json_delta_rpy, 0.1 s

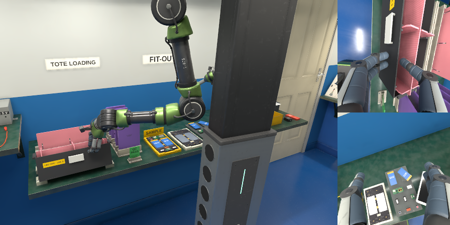R 556 -243 1118, 65 -4 -76, -13 -99 -5, 126, tips 0 -75 146, 12 74 147, -12 74 147. L 291 511 957, 25 30 -92, 95 10 29, 24, tips 0 22 145, 12 -19 147, -12 -19 147. Base. Camera -760 558 1542, 86 -36 -37, -37 -93 3

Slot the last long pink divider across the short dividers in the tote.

{"left": {"position": {"x": 1.8, "y": 0.4, "z": 8.8}, "grip": 0.58, "thumb": {"thumb_x": 0.0, "thumb_y": 7.6, "thumb_z": 0.1}, "index": {"index_x": 0.0, "index_y": -8.6, "index_z": 0.0}, "middle": {"middle_x": 0.0, "middle_y": -8.7, "middle_z": 0.1}}}
